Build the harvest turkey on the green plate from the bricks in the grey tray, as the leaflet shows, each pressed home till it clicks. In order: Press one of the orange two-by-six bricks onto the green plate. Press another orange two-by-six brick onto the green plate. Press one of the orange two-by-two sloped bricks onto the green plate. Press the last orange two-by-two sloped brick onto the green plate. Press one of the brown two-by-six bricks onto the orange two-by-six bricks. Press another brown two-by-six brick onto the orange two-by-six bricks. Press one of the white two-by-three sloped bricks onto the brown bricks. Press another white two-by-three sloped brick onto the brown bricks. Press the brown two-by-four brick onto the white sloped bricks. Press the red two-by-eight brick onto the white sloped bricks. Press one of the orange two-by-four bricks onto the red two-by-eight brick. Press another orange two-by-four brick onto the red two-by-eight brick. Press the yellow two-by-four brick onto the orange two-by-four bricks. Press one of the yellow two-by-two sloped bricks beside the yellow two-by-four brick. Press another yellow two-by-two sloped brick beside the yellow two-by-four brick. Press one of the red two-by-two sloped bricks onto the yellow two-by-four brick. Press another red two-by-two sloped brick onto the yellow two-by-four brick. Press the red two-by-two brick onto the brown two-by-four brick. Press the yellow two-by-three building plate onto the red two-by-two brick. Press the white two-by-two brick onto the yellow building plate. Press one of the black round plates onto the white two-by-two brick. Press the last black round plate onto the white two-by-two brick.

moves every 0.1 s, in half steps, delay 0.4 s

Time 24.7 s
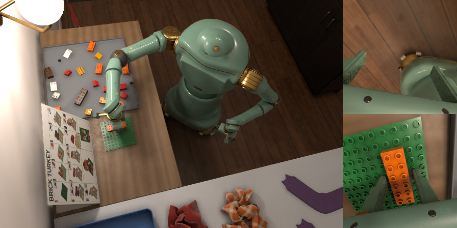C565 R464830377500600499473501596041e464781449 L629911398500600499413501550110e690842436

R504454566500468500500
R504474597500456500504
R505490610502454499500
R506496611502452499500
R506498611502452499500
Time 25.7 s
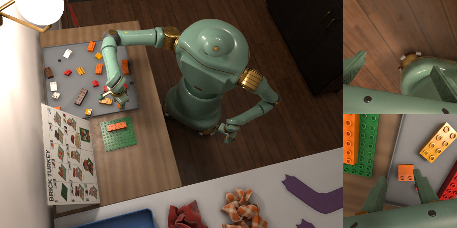C565 R466819411500600499426501568045e452776484 L629911398500600499413500550110e690842436

R506498611502452499500
R506500611502452499500
R506500611502452499500
R507504603502456499500
R505514583503462500500
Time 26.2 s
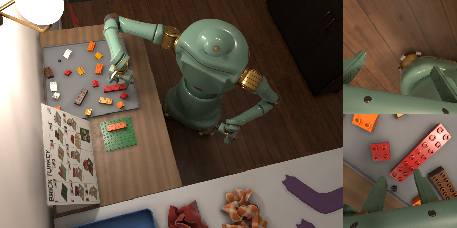C565 R467818441500600499404500528045e454780513 L629911398500600499413500550110e690842436

R504518557503472500500
R502510527
hold
hold
hold
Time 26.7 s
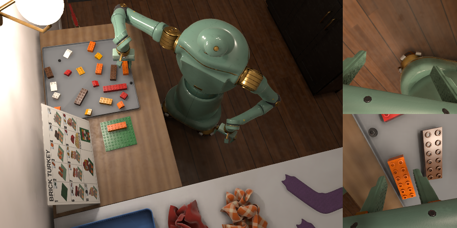C565 R469820467500600499401500488045e464789536 L629911398500600499413500550110e690842436

hold
R500500503
hold
hold
hold
R498510504
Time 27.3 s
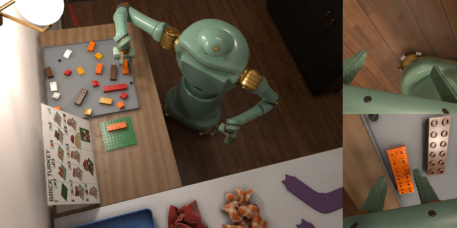C565 R469821469501600500401501485045e464790537 L629911398500600499413501550110e690842436

R495522507
R494526505
R498524501
R501518502
R500508500500500500460
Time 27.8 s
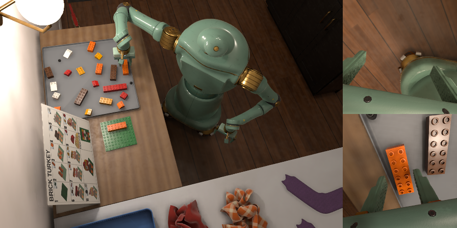C565 R468824470501600500401501485045e465790538 L629911398500600499413501550110e690842436

R500502500500500500460
R500500500500500500460
R501500502500500500490
R500496500500502500490
R502474493500510500490
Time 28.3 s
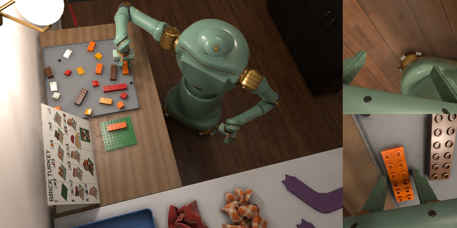C565 R468828470501600500401501485030e466791539 L629911398500600499413501550110e690842436

R503452479500520500500
R508454448500536500500
R512468419500550500500
R516480405500554500500
R516486402500556500500e462456401
R516490402498556501500e475458400
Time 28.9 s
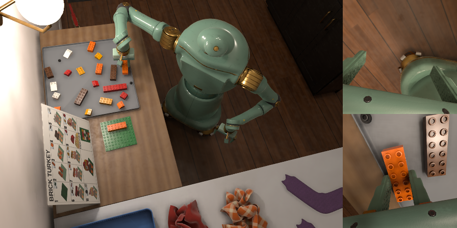C565 R468821466501600500400501497030e461787532 L629911398500600499413501550110e690842436

R516492405498554501500
R513504420497546500500
R508512442497536500500
R505510472498520501500
R502504490498506501500
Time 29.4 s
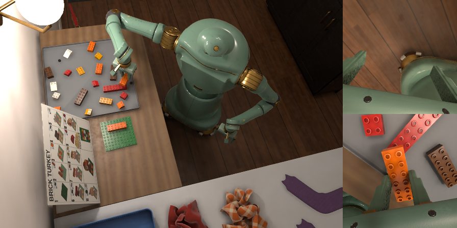C565 R472817440501600501412500547030e452776504 L629912398500600499413501550110e690842436

R500500500
hold
hold
hold
B501500500
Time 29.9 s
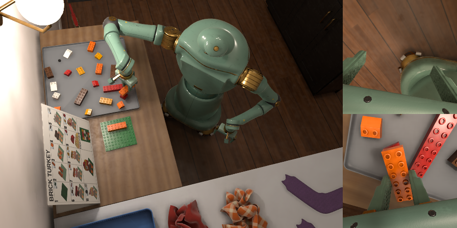C565 R474818429500600500424500566030e452776497 L629911398500600499413501550110e690842436

B503501500
B507502500
B510503500
B513504500
B517505500
B519506500
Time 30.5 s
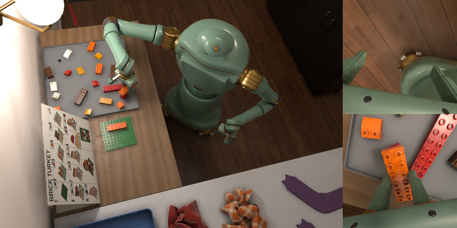C565 R474818429500600500424500565030e451776495 L629911397500600499413501550110e689842434

B521506501
B523507501
B525507500
B526507500
B526508500
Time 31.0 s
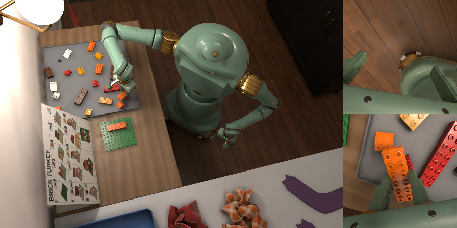C565 R472818420500600500424500565030e449776486 L627912388500600499413501550110e687842425

B526508500
B525507501
B523507501
R501498502 B522507500
B520506500
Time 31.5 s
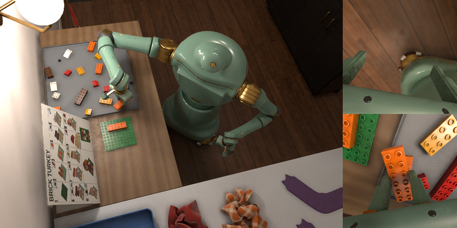C565 R469818405500600500424500565030e446776471 L624911374500600499413501549110e684842410

B518505500
B515504500
B511503501
B508502501
B504501500
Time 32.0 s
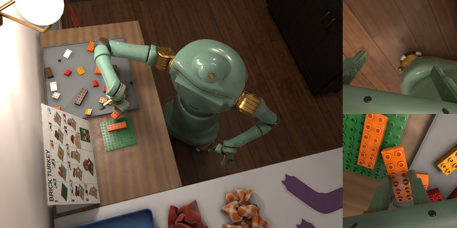C565 R466818393500600500424500565030e443776459 L621912362500600499413500549110e681842399

hold
hold
hold
hold
R503488482500512500500
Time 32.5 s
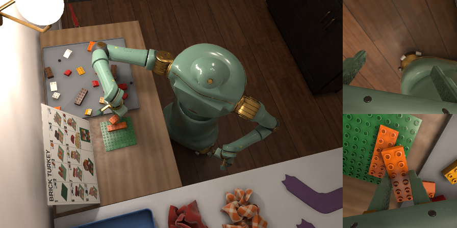C565 R465818388500600500424500565030e442776455 L620912357500600499413500549110e681842395

R507478462500524500500
R508484448500528500500
R508494442500530500500
R509500440498532501500
R509504437498532501500
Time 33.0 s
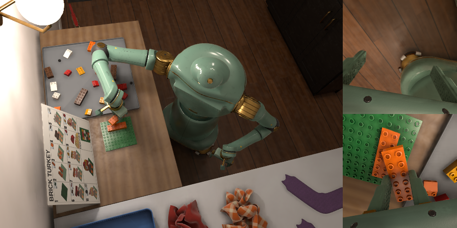C565 R465816384501600500430500572030e442775451 L620911357500600499413501549110e681842395

R509514440500532500500
R508526448500532500500
R506536464498530501500
R503538479497524500500
R502524493497514500500
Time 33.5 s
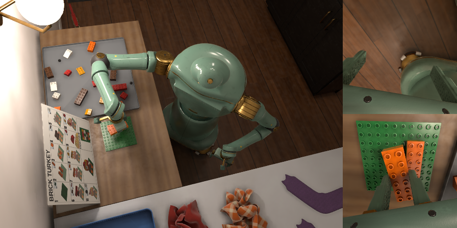C565 R468817367501600501455499589030e444774434 L620911357500600499413501549110e681842395

R502508499
hold
hold
R500506503
R500512503
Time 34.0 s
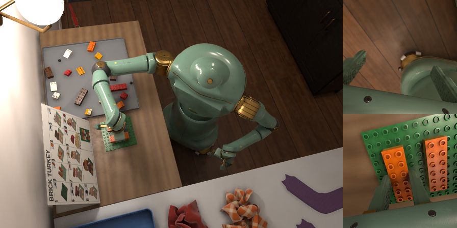C565 R468824361500600500472500596030e445779429 L620911357500600499413501549110e681842395

R498510501
R500504500
R503502500501502502500
hold
R501502502500500500500
R501502504
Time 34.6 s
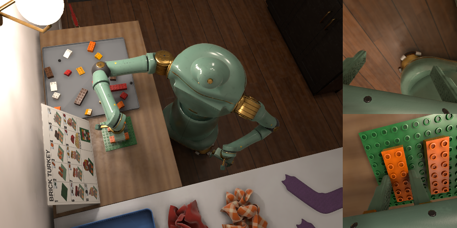C565 R468826361500600500472501596030e445780429 L620912357500600499413501549110e681842395

R500502503
R498504501
R500508500
R500514500
R500520500
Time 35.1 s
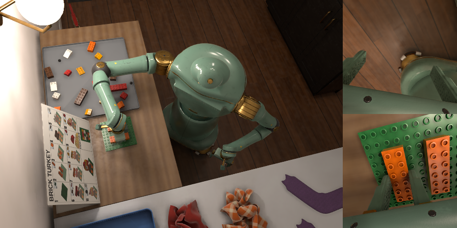C565 R469827362500600500472500596030e445780429 L620911357500600499413501549110e681842395

R500526500
R498532501
R498536501
R500532500
hold
